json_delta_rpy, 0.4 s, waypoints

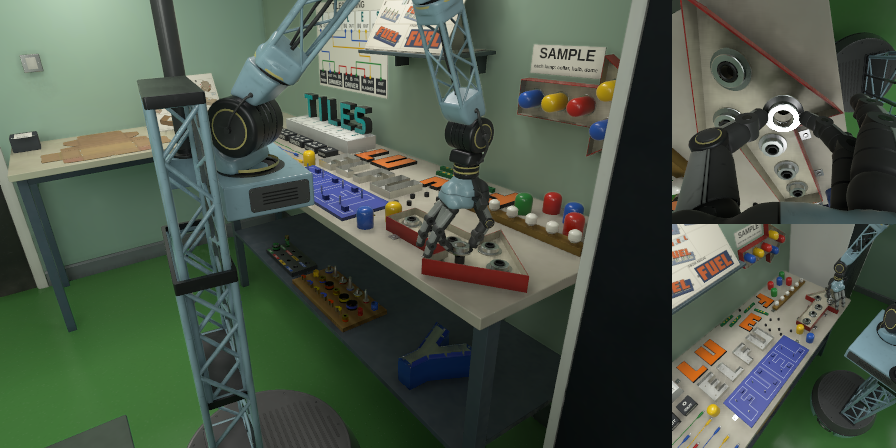R 522 -219 85, 0 0 -100, -96 26 0, 42, tips 0 -34 175, 30 95 176, 0 31 178, -30 95 176. Camera -162 -1074 630, 34 84 -42, 92 -39 -4

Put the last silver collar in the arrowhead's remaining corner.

{"arm": {"position": {"x": 0.2, "y": -0.9, "z": -5.2}, "grip": 0.18, "thumb": {"thumb_x": 0.0, "thumb_y": 7.7, "thumb_z": -1.7}, "index": {"index_x": 0.0, "index_y": -0.4, "index_z": 0.2}, "middle": {"middle_x": 0.0, "middle_y": -12.6, "middle_z": -3.3}, "ring": {"ring_x": 0.0, "ring_y": 0.4, "ring_z": 0.0}}}
